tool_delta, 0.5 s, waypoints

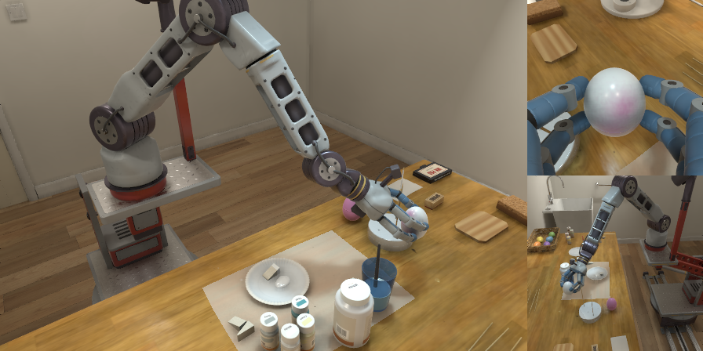R 311 555 709, 81 58 -5, -6 0 -100, 42, tips 19 -29 146, 18 29 146, -18 30 146, -18 -31 146. Base. Camera 1460, -2 51 86, 100 5 0

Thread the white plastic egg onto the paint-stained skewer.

R615481476481517504485t500516495i500475492m500475492r500525492 B500500500
